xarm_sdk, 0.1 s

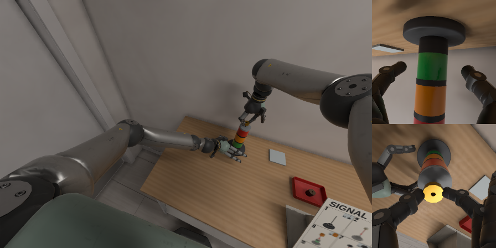R 704 -122 249, 1 -1 -100, 62 -78 1, 23, tips 0 -22 144, 23 84 143, 0 18 145, -23 81 144. L 666 -83 77, 60 -58 -55, 69 72 0, 77, tips 0 48 145, 23 -103 129, 0 -46 147, -23 -103 129. Base. Camera 133 25 777, 64 21 -74, 31 -95 0
right.set_servo_cartesian([704.4, -122.2, 248.7, 179.4, -0.1, 38.5])
right.set_gripper_position(154)
right.move_thumb(0.0, -22.1, 144.0)
right.move_index(23.0, 84.5, 142.8)
right.move_middle(0.0, 18.4, 145.5)
right.move_ring(-23.0, 80.7, 144.3)
left.set_servo_cartesian([665.7, -83.3, 77.4, 179.6, 56.4, 135.8])
left.set_gripper_position(521)
left.move_thumb(0.0, 48.4, 144.9)
left.move_index(23.0, -102.7, 128.9)
left.move_middle(0.0, -46.5, 146.7)
left.move_ring(-23.0, -102.5, 129.1)
base.move(0.0, 0.0, 0.0)

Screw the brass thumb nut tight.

right.set_servo_cartesian([703.9, -124.7, 247.9, 179.4, -0.1, 38.5])
right.set_gripper_position(55)
right.move_thumb(0.0, -5.0, 137.4)
right.move_index(23.0, 88.6, 140.4)
right.move_middle(0.0, -6.2, 134.1)
right.move_ring(-23.0, 80.4, 144.5)
left.set_servo_cartesian([666.2, -84.5, 77.3, 179.7, 56.4, 135.8])
left.set_gripper_position(527)
left.move_thumb(0.0, 49.2, 144.9)
left.move_index(23.0, -102.8, 128.8)
left.move_middle(0.0, -46.8, 146.7)
left.move_ring(-23.0, -102.8, 128.7)
base.move(0.0, 0.1, 0.0)
